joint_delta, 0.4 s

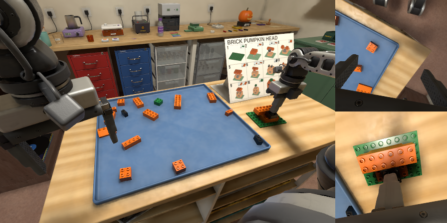R joints 60 95 -72 67 -83 80 -9, 284 -676 844, 0 0 -100, -35 -94 0, 0. L joints 98 13 -76 105 -78 103 -86, 342 -9 997, 0 0 -100, 0 100 0, 110. Torso joints 337. Base. Camera 112 -47 1222, 65 -43 -62, -55 -84 0

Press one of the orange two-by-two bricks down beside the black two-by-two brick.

R505517513542494514523537 L500500500501499499500500 B500500500
